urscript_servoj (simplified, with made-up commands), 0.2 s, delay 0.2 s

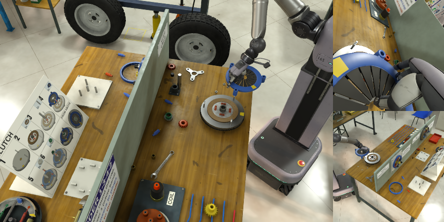R joints 168 49 -8 135 53 38 -83, 427 -270 175, 1 0 -100, 96 -27 1, 30, tips 15 18 97, 12 82 105, 5 38 53, -9 37 47. Torso joints 797. Base. Camera 1405 202 1244, -46 -43 -78, -68 73 0
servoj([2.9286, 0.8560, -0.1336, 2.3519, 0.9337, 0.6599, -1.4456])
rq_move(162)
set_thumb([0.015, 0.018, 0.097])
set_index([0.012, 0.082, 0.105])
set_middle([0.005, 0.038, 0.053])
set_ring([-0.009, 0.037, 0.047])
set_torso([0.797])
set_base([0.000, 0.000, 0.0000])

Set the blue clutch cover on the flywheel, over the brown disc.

servoj([2.9285, 0.7907, -0.2750, 2.1865, 1.1428, 0.2622, -1.8925])
rq_move(209)
set_thumb([0.014, 0.027, 0.092])
set_index([0.014, 0.054, 0.106])
set_torso([0.798])
